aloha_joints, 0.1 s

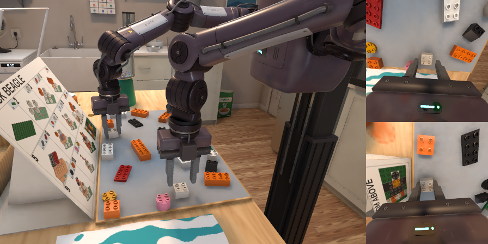R joints 95 1 -124 46 -68 26 38, 624 -83 30, 0 0 -100, -98 -19 0, 31. L joints 111 46 -127 104 -66 9 55, 473 244 54, 0 0 -100, -100 1 0, 44. Torso joints 783. Base. Camera 614 698 410, -26 -87 -41, -96 27 5
[1.942, 0.804, -2.217, 1.823, -1.144, 0.154, 0.963, 0.40, 1.657, 0.026, -2.162, 0.809, -1.178, 0.459, 0.662, 0.28, 0.783, 0.000, 0.000, 0.000]

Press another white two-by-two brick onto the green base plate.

[1.943, 0.804, -2.217, 1.826, -1.144, 0.153, 0.965, 0.40, 1.708, 0.123, -2.085, 1.011, -1.209, 0.374, 0.751, 0.00, 0.783, 0.000, 0.000, 0.000]
